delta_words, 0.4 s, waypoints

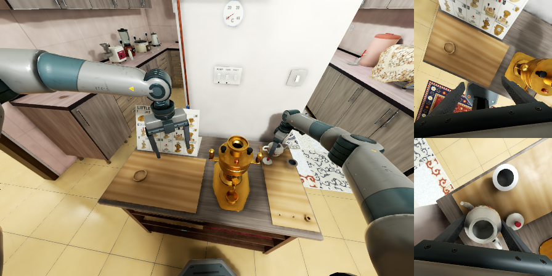R 445 681 617, 0 100 0, -72 0 -70, 94. L -134 414 375, 0 100 0, 91 0 42, 108. Camera 1521, 0 68 73, 100 0 0

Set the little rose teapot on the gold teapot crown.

R left 36 up 95 near 22 ccw 23 close 10 L right 0
